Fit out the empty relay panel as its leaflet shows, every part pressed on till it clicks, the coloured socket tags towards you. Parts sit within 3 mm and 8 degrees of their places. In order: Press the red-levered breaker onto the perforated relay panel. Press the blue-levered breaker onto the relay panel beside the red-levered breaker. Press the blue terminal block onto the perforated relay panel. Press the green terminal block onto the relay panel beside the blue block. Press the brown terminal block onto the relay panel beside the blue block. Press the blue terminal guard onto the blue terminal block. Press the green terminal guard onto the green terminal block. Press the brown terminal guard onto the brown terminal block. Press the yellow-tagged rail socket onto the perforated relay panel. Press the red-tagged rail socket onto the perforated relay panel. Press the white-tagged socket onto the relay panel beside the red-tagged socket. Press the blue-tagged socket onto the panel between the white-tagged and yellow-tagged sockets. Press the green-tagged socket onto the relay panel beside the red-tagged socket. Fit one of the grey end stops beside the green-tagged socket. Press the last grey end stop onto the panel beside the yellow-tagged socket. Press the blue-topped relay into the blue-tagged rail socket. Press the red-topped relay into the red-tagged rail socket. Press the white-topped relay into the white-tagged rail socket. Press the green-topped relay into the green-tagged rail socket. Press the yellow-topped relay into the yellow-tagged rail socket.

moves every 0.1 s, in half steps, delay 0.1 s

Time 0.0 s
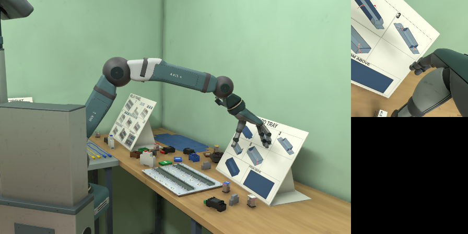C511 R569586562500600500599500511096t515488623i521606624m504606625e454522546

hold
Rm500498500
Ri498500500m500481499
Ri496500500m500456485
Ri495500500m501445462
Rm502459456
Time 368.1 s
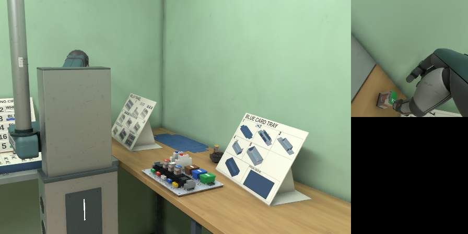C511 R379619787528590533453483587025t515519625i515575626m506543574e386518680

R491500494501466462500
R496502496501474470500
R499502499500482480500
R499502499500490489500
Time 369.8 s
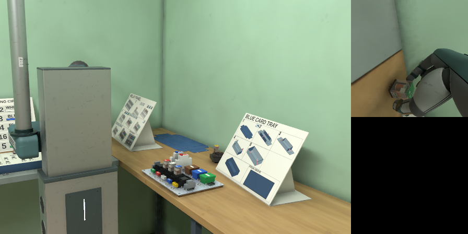C511 R383633791544580541432500574025t515519625i515575626m506543574e386531684

Rt500506500i500494500
hold
Rt500506500i500494500
Rt500505500i500494500
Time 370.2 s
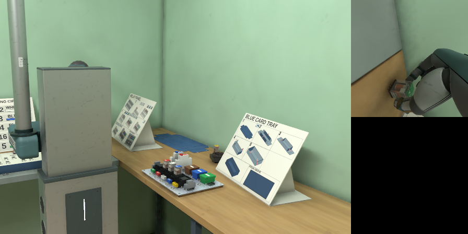C511 R383633791544580541432500574018t515524625i515570626m507543574e386531684

Rt500502499i500497499
Rt500502499i500497499m500500499
Rt500503499i500497499m500500498
R500502500m500500497
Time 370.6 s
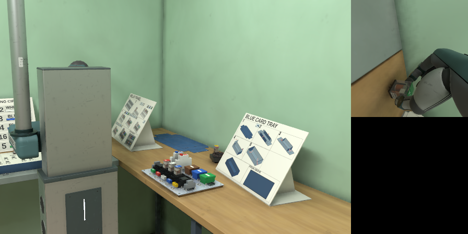C511 R383633791544580541432500574014t516526624i515567625m507544574e386531684

R501502501499502501500
R500502503492508509500
R501500504485518519500
R503500506481530529500
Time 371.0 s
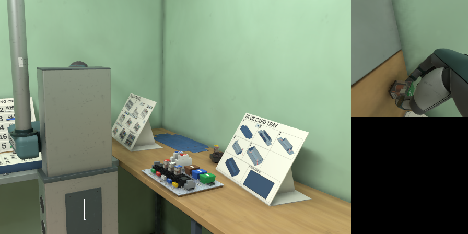C511 R383633791542583536436500577013t515526624i515566625m507544571e386531684

R504500507477540536500
R506502506478544537500
R506502506482544536500
R504502504488540530500
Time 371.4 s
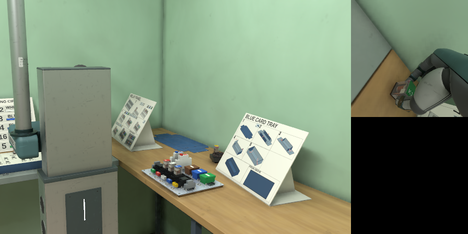C511 R383633792525596511461500592013t515526624i515566625m507544571e388536685

R503500503493530521500
R501502501499508507500
R500502500503492494500
R499502499501490493500
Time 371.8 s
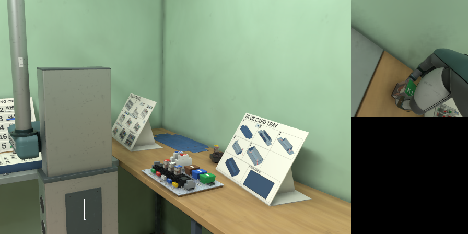C511 R383634792516599504475500597013t515526624i515566625m507544571e389538686

hold
hold
Rt501505499i501496499
R500496500t501511498i501489498m500500499
R504472499t502518495i503482495m500500497
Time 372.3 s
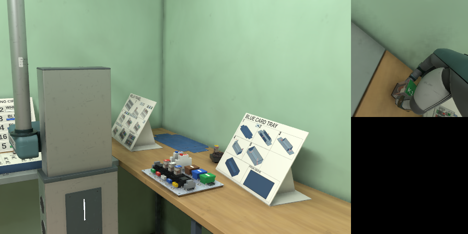C511 R383634792518598505472500596013t515527624i515566625m507544571e389538686

R511446494t502522493i503479493
R534422480500504500500m500500497
R559414462500510500500m500500497
R582424443500514500500m500500497
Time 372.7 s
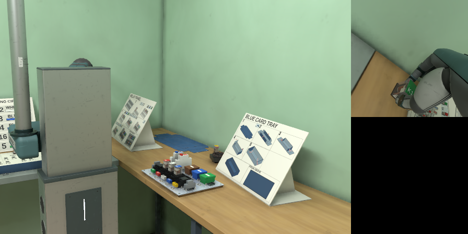C511 R388621789518598505475500597011t516528624i515565625m507544568e390528683

R596440429500516500500m500500497
R603456419499518501500
R605468415497518500500i504479493m500501498
R603480408497518500500
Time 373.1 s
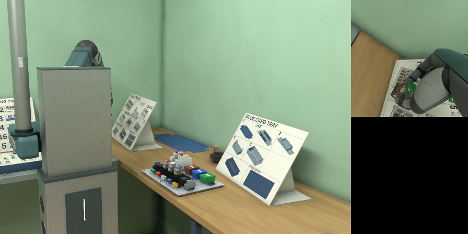C511 R408609773518598503487499599011t516528624i515565625m507544564e398506674

R601486401497520500500
R596490395500520500500
R590494392500520500500
R586498385497522500500
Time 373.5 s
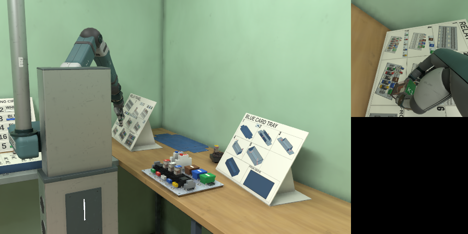C511 R428606751518598501501499600011t516528624i517565625m507545563e406493663

R583500383497522500500
R580500380497522500500
R576500378497524500500
R573500376500526500500
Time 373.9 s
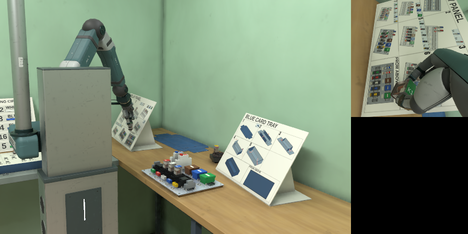C511 R444606726518598497517500599011t516528624i517565625m507545563e412484651

R571502374500526500500
R567502373497528500500
R567500373497528500500
R567500370497530500500
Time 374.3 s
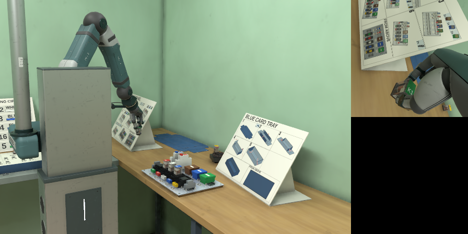C511 R458606700516599494537500593011t516528624i517565625m507545563e416478639

R567500370499534499500
R567500370500536500500
R570500370497536500500
R573502370497538500500
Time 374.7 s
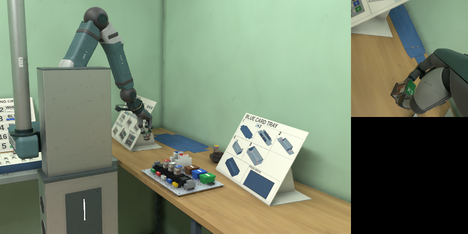C511 R470606673514599491558500581011t516528624i517565625m507545563e420475628

R571504369499538499500
R561512370499538499500t503520494
R553518373499536499500
R540530389497530500500
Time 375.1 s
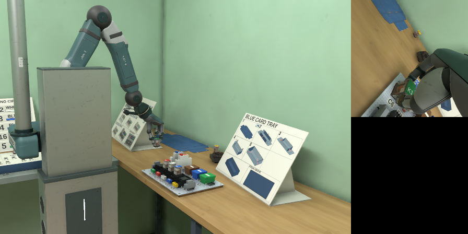C511 R483608647510599487578500562012t516528624i517565625m507545563e425474619

R530542412499524499500
R517546445499516499500
R508544469
R504528484
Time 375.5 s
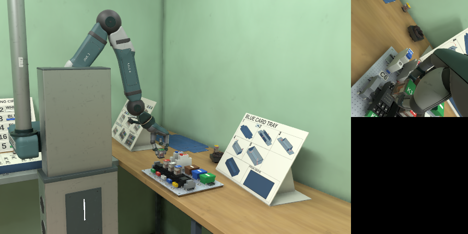C511 R488616632508599486587500550012t516528624i517565625m507545563e435478615

hold
hold
hold
R501508499
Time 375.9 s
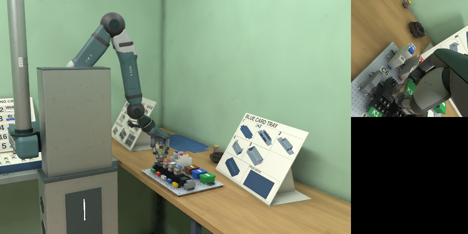C511 R488619631508598485587500549012t516528624i517565625m507545563e439481615

R504516499
R503516500
R500512500
R500506500
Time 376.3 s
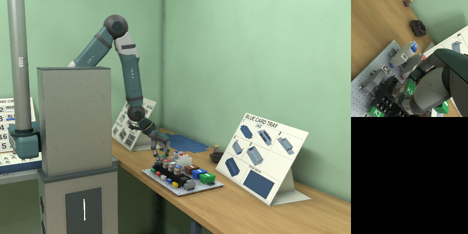C511 R488622631508598485587500549012t516528624i517565625m507545563e441483616

R500506500
hold
R500504500
hold
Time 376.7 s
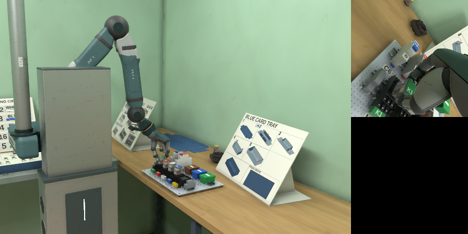C511 R488622631509598485587500549012t516528624i517565625m507545563e443484616

hold
R500502500
R500500500
R499500501
R499502501500498500500
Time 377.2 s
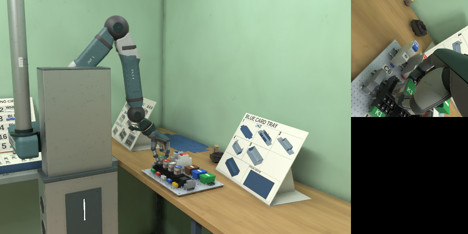C511 R488622631509598485587500549012t516528624i517565625m507545563e442484616

R497502500
R499502499500500500500
R500502497
R503502497
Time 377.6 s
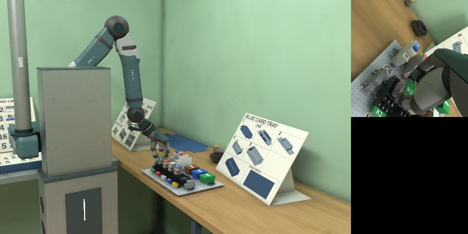C511 R488622631509598485587500550012t516528624i517565625m507545563e443484616

R503502500
R500502503
hold
R499502501
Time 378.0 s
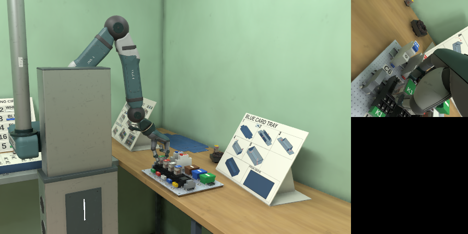C511 R488622631509598485587500550012t516528624i517565625m507545563e443484616

hold
R500504500
hold
hold
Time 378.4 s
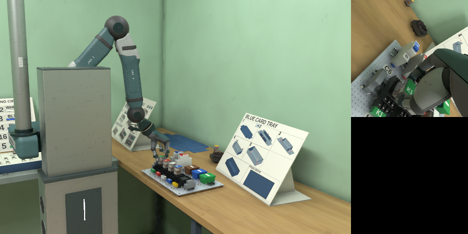C511 R488622631509598485587500550012t516528624i517565625m507545563e443484616

R500500500t503521494
hold
R499502501
R499502504
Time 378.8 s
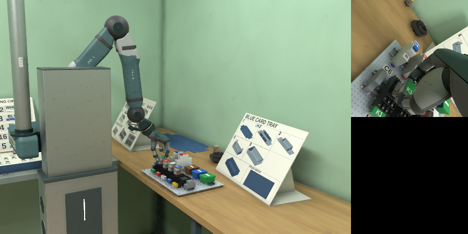C511 R488622631509598485587500550012t517528624i517565625m507545563e442484616

R497502503
R497502500
R500502497
R501502496
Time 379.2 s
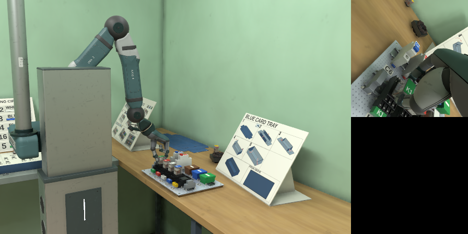C511 R488622631509598485587500550012t517528624i516565625m507545563e443484616

R501502496
R503502497
R503502500
hold
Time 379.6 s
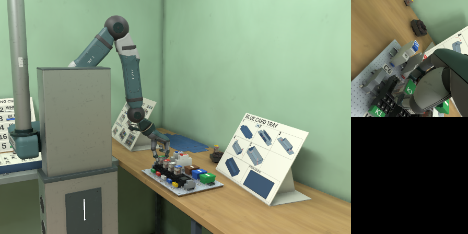C511 R488622631509598484587500550012t517528624i517565625m507545563e443484616

R501504504
R500504506
R499502504
R499502501
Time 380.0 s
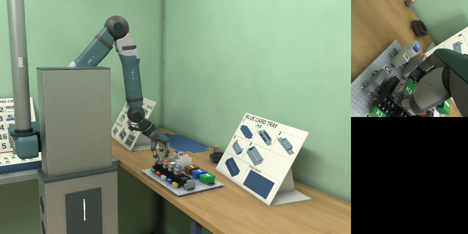C511 R488622631509598485587500550012t517528624i516565625m507545563e443484616

hold
R501504499
hold
hold
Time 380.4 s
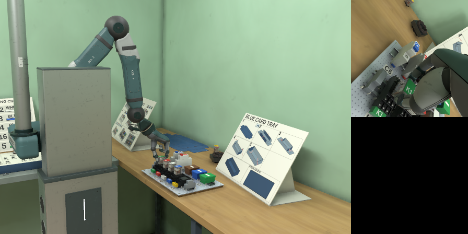C511 R488623631509598485587500550012t517528624i516565625m507545563e443484616

R500504500
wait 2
R500502500
R499498501
R500500503
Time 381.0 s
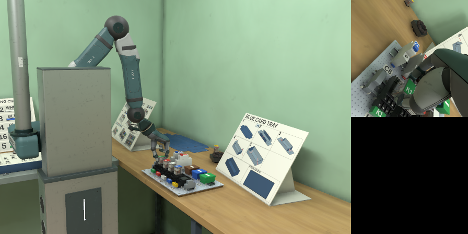C511 R488622631509598485587500550012t517528624i516565625m507545563e443484616

R499502504
R499502501
R499500499
R500500497
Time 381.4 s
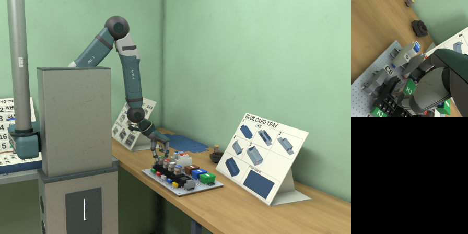C511 R488623631509598485587500550012t517528624i516565625m507545563e443484617

R501500496
R501500499
R503500500
R503500503
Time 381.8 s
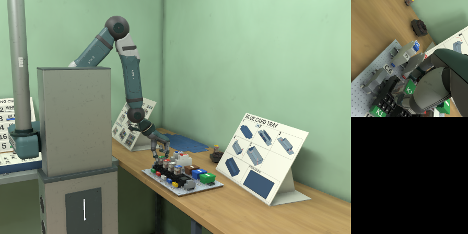C511 R488623631509598485587500550012t518528624i516565625m507545563e443484616

R500500503
R497498503
R497498503t501521493
R499500501
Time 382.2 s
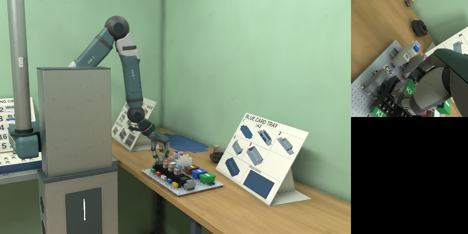C511 R488623631509598485587500550012t518528624i517565625m507545563e443484616

R501502499
R501502499
hold
hold
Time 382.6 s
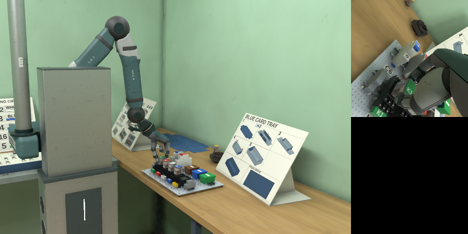C511 R488623631509598485587500550012t517528624i517565625m507545563e443484616

R500506500
R499514499
R499518499
R500522500
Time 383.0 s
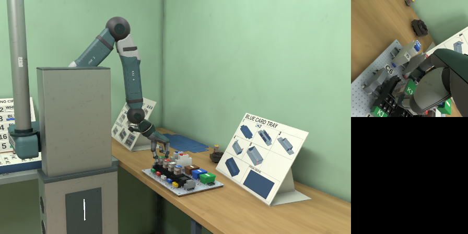C511 R488624631509598485587500550011t517529624i516565625m507545563e444485617

R500520500t501521494
R499516499
R499504499
R499494499
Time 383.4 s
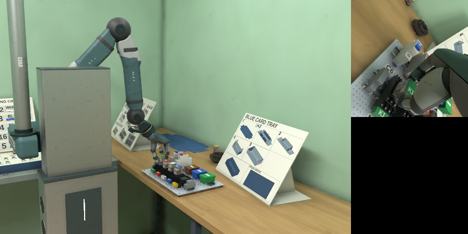C511 R488624631509598485587500550012t516528624i516565625m507545563e445486617

R499494499
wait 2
R500498500t500511497i501489497
R500494500t500499500i500499500
R500470500t500498500i500502500
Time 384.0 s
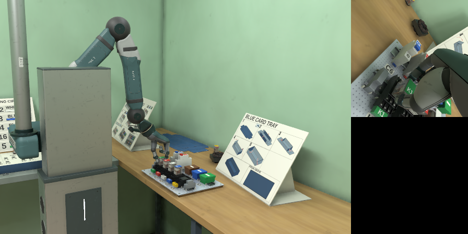C511 R488624631509598485587500550012t517528625i517565625m507545563e444485617

R499440504500498500500t500496500i500504500
R489426526500494500500t500497500i500504500
R480434553503488500500t500497500m500499502
R469454584504480501500t499498500i499501500m500499506
